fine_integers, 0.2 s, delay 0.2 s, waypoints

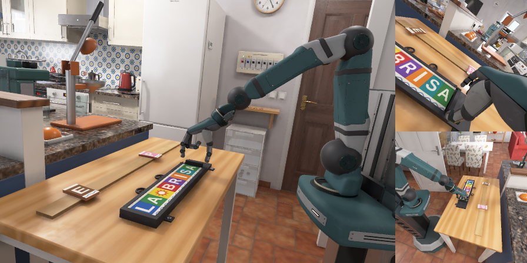R 520 -19 50, 4 15 -99, 96 -29 0, 47, tips 15 5 124, 15 89 126, 6 43 74. Camera 512 761 308, 1 -98 -22, -99 -3 10
51955,-1919,4978,-24455,-18044,-1902,4659,1534,476,12429,1468,8926,12557,643,4343,7409

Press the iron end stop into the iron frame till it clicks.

51898,-2033,5272,-24555,-18050,-1831,4381,1531,1082,12430,1518,8366,12557,644,4342,7451
